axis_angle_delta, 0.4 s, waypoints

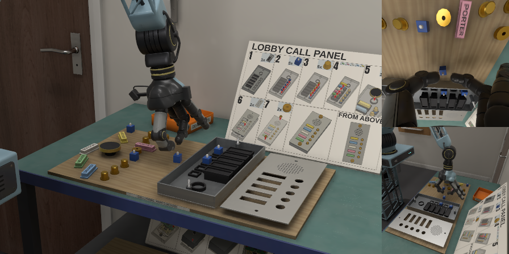R 647 -173 50, 1 -17 -99, 100 1 1, 22, tips 0 -24 158, 30 123 159, 0 21 160, -30 125 157. Camera -432 -747 557, 84 41 -35, 44 -90 1

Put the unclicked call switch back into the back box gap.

position: -0.6 -0.2 -1.8; rotation: -0.21 0.00 0.98 9.7; gripper: 2.2; thumb: 0.0 0.0 0.0; index: 0.0 0.2 -0.2; middle: 0.0 0.0 0.0; ring: 0.0 -0.1 0.0
